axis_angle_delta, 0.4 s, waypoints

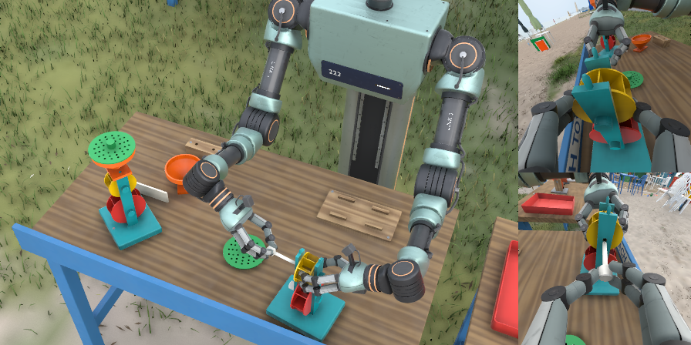R 619 -30 937, 16 86 -49, 98 -9 17, 11, tips 0 -15 145, 12 14 147, -12 13 146. L 633 88 932, 4 -91 -41, -96 8 -26, 51, tips 0 38 145, 12 -25 146, -12 -34 146. Base. Camera 1436 380 2153, -61 -32 -72, -46 89 -1

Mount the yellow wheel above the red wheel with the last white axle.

right position: 0.1 1.5 0.1; rotation: -0.44 0.90 0.04 0.5; gripper: 0.0; thumb: 0.0 1.3 -0.5; index: 0.0 -1.2 -0.5; middle: 0.0 -1.0 -0.4
left position: -0.1 -0.1 0.1; rotation: -0.59 -0.51 -0.63 0.6; gripper: 3.6; thumb: 0.0 -1.3 -0.2; index: 0.0 1.0 -0.1; middle: 0.0 1.0 -0.2
base: 0.0 0.0 0.0
